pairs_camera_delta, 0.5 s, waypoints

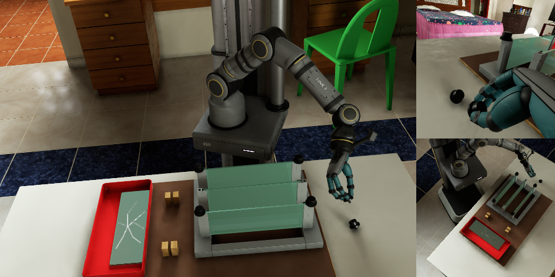R 374 150 1193, 37 93 4, -83 35 -44, 13, tips 12 26 104, 21 50 105, 5 53 105. Base. Camera 937, -9 -78 -61

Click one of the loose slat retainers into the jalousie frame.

position x=-10 y=-24 z=-19 rotation rx=+2.8 ry=-5.7 rz=+1.0 grip=-13 thumb thumb_x=+2 thumb_y=+15 thumb_z=-5 index index_x=-2 index_y=-8 index_z=-3 middle middle_x=-1 middle_y=-8 middle_z=-3 | base forward=+0 left=+0 turn_left=+0.0
